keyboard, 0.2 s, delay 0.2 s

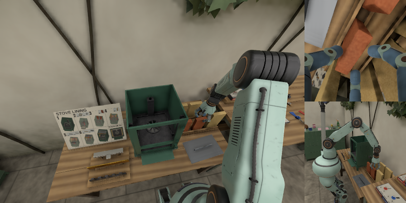R 356 701 460, -5 100 -1, -19 1 98, 45, tips 0 -30 147, 26 15 147, -26 15 147. Base. Head -10 49. Camera 875, 0 76 65, 100 0 0

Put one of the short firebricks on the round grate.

> f1 x28 thumb 0 3 -4 index -6 -5 -5 middle 6 -5 -5
